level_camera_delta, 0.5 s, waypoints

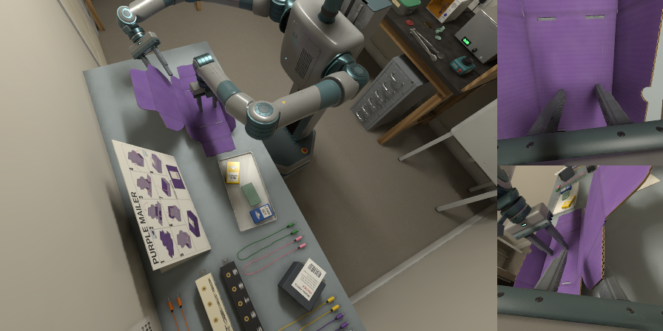R -282 846 756, 56 51 -65, -80 53 -27, 50. L -93 946 684, 0 100 0, 89 0 45, 59. Base. Camera 960, 10 92 38, 99 -11 0

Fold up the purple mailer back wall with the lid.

R506527501500500499497 L503516501501501500501 B500500500
